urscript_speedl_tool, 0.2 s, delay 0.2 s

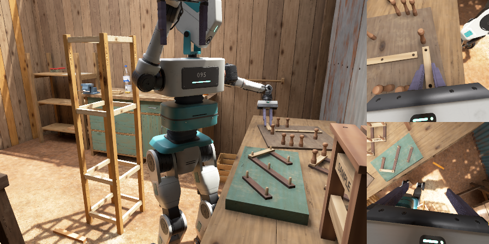R 1 -29 833, 0 100 0, -87 0 -50, 128. L 558 476 1618, -8 82 -57, -99 0 14, 25. Base. Camera 515, 0 27 96, 100 1 0

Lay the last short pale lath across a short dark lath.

speedl(in_tool([0.000, 0.000, 0.000, 0.00, 0.00, 0.00]), a=5) # right
rq_move(0) # right
speedl(in_tool([0.176, -0.094, -0.087, -0.04, -0.03, 0.07]), a=5) # left
rq_move(255) # left
set_base([0.000, 0.000, 0.00])
